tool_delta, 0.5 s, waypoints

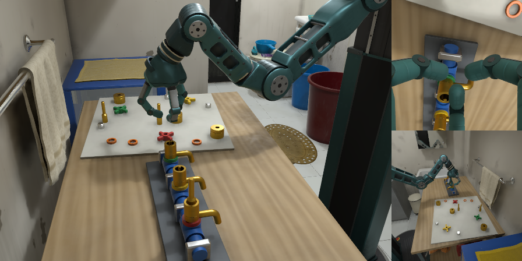R -69 375 790, 1 100 0, 99 -1 -12, 21, tips 0 -19 136, 16 9 136, -16 9 136. Base. Camera 504, 0 46 89, 100 0 0

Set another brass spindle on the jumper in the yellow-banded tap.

R696432528502500526501t500501500i500500500m500500500 B500500500
